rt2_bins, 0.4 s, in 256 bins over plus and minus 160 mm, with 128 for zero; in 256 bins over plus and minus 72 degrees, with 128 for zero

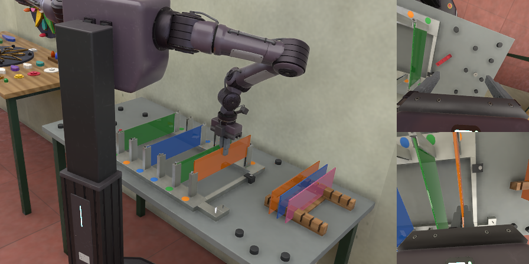R 290 -277 140, 0 0 -100, -26 -97 0, 4. L 384 357 267, 0 0 -100, 3 100 0, 110. Base. Camera -997 -835 891, 80 42 -44, 48 -87 6

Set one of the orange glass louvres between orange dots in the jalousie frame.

0 128 128 94 128 128 128 254 128 128 128 128 128 128 0 128 128 128
